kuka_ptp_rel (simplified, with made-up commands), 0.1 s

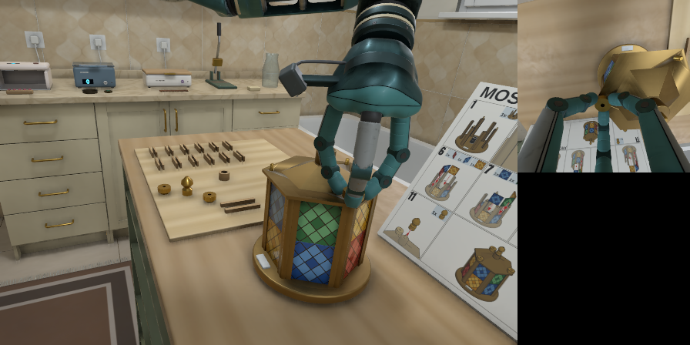R joints 54 48 49 -40 -100 -90, 336 -472 159, 0 0 -100, 87 49 0, 20, tips 0 -19 152, 14 8 152, -16 9 153. Torso joints 812. Base. Camera -7 -637 324, 68 63 -39, 70 -71 7

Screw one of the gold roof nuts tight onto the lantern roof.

PTP_REL {A1 -0.04, A2 -0.06, A3 0.13, A4 -0.03, A5 -0.07, A6 -0.01}
GRIP(21.0)
SET_thumb({thumb_x 0.0, thumb_y -1.8, thumb_z 0.0})
SET_index({index_x 0.9, index_y 0.5, index_z 0.0})
SET_middle({middle_x -0.8, middle_y 1.0, middle_z -0.1})
